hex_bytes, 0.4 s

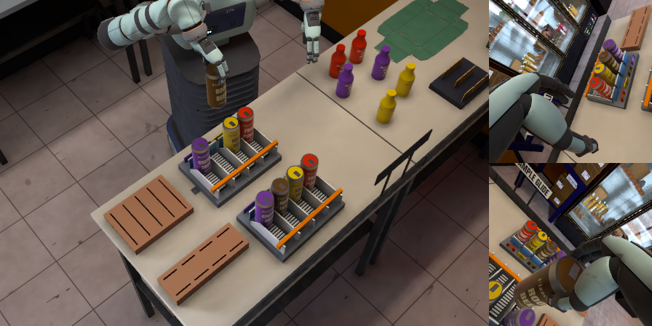R -78 1091 1038, 0 100 1, 68 1 -74, 43, tips 13 11 105, 20 67 105, 5 67 105. L 180 1118 1152, 0 100 0, -18 0 98, 64, tips 13 -1 104, 20 -77 105, 6 -77 105. Base. Camera 1511, 0 82 57, 100 0 0

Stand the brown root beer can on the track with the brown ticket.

77880BB528097F7814A4B8008008008008008008008008008048007FF800800800358800800800800800800800800800800800800
